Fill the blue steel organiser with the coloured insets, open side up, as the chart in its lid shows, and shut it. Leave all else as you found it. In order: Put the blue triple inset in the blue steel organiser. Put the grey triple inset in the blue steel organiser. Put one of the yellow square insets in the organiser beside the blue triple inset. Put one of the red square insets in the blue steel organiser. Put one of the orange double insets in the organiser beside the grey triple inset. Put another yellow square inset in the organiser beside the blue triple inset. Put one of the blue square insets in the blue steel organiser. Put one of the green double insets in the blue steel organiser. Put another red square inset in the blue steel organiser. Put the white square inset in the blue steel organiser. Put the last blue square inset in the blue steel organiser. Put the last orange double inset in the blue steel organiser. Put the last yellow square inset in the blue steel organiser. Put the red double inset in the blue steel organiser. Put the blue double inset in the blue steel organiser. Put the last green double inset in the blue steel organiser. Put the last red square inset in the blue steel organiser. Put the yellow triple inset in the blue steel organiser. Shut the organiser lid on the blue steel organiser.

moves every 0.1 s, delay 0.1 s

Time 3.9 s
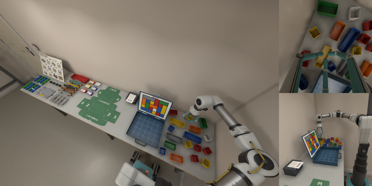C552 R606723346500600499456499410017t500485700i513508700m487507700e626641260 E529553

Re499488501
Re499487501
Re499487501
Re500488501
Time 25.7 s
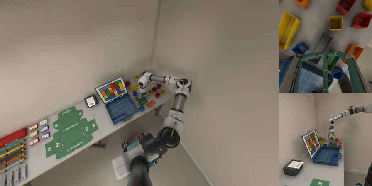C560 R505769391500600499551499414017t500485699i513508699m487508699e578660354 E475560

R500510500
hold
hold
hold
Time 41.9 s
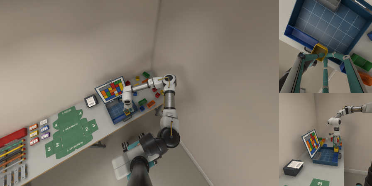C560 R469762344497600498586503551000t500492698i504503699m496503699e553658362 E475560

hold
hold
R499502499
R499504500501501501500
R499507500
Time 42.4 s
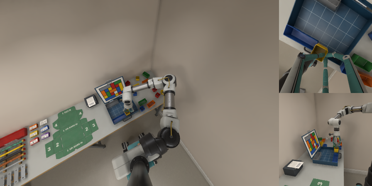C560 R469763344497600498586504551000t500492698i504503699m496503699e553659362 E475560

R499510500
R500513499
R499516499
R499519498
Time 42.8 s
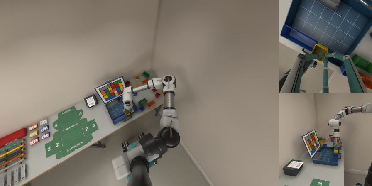C560 R469767345496600499587504550000t500492698i504503699m496503699e552661362 E475560

R499520497
R499520496
R499517495
R499513496
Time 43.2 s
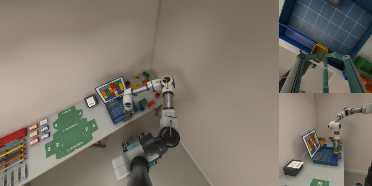C560 R469774344496600499587504550000t500492698i504503699m496503699e550665363 E475560

R499509496
hold
R499502498
hold
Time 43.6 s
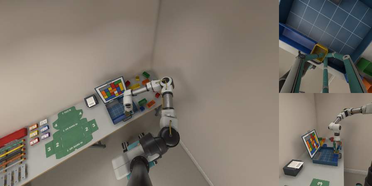C560 R469776344496600499587504550000t500492698i504503699m496503699e550667363 E475560

hold
Rt500508498i491494496m510494496
Rt500499500i500500501m500500501
Ri501500500m499500500
Rt500498500i501500500m499500500
Rt500498500i501501499m498500499
Rt500498500i502501500m498501500
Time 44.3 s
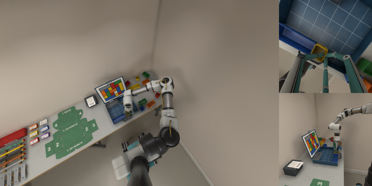C560 R469777343496600499587504550003t500490699i505504699m494504699e550667363 E475560

Rt500495500i508504500m494503500
Rt500496500i507503500m494503500
Rt500498500i505502500
Rm495502501
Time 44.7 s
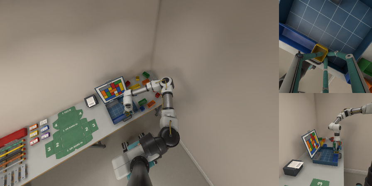C560 R469777343496600499587504550014t500485699i512507699m490506698e550667363 E475560

R500497499t500500501m495502502
R501492499m494502502
R502482499m494503502
R501469499m495502501e509480500
R511464506500499499500e520478497
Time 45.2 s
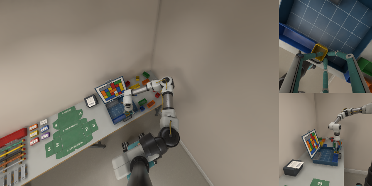C560 R469773344496600499587504550019t500485700i513507699m485509700e551664362 E475560

R529469520500497499500m501499500
R548479534500495499500m503499499
R561490543500493499500
R567495547500493499500
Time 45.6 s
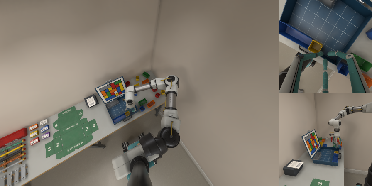C560 R479766351497600499585503553018t500485700i513507699m486508700e566660360 E475560

R569497548501493499500e564497474
R570498549501493499500e559498471
R570498549501492499500e553499471
R570498549501492499500e548501471
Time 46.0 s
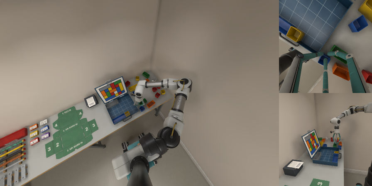C560 R500764367497600499580503560018t500485700i513507699m486508699e585658350 E475560

R570498549501492498500e541502472
R570499548501492498500e535503474
R570498548501492498500e530503477
R570498549501492499500e524503480
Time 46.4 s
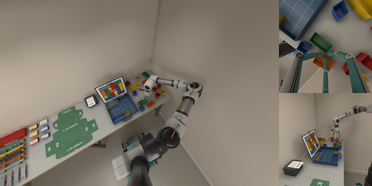C560 R522764383499600499575501566018t500485700i513507699m486508699e597659342 E475560

R570498549501493499500
R566499546501493499500
R558500540501493499500
R545502531501494499500
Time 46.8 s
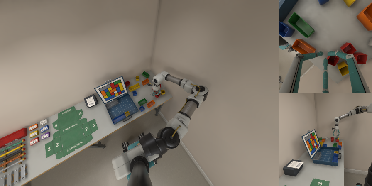C560 R544764399499600499569501572018t500485700i513507699m486508699e602660337 E475560

R532504521
R519507513
R510509507
R505512503
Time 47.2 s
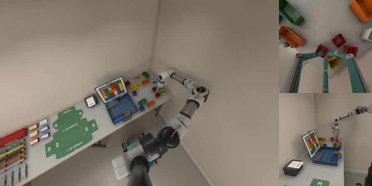C560 R555766406500600500566500575018t500485700i513507699m486508699e602661337 E475560

R502513500
R501510499
R499506498
R499502498
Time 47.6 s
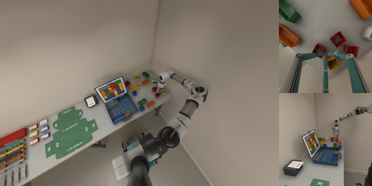C560 R556770407500600500566500575018t500485700i513507699m486508699e601662338 E475560

hold
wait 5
R499497498
hold
hold
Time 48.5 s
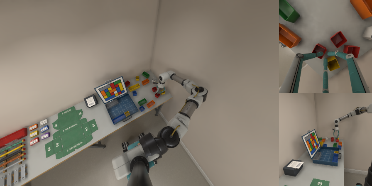C560 R555771407500600500566500575018t500485700i513507699m486508699e601662338 E475560

hold
hold
R499505498500499500500
R499512498
R499517498
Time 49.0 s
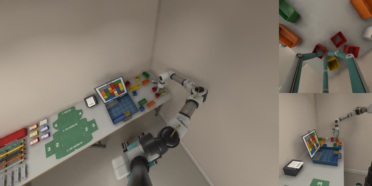C560 R555771407500600500566500575018t500485700i513507699m486508699e601662338 E475560

R499518499500499500500
R500513499
hold
hold
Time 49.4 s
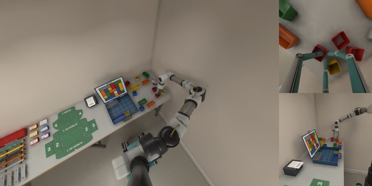C560 R555776406500600500565500576018t500485700i513507699m486508699e599664339 E475560

hold
hold
Rt500504499i498499500m502499500
Rt500506499i496498500m504497500
Rt500505500
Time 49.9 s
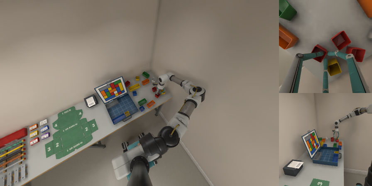C560 R555777407500600500565500576015t500487699i512507699m487508699e599664339 E475560

Rt500504500i496498500m504498500
Rt500504500i497498500m504498500
Rt500505500i496498500m504498500
Rt500499500i496497500m504497500
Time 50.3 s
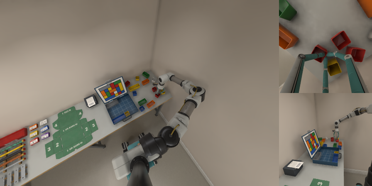C560 R555777407500600500565500576005t500492700i508505700m492505700e599664339 E475560

Ri496497500m499500500
Ri495496500
Rt500507498i495497497m506496497
Rt500513496i489493494m515491494
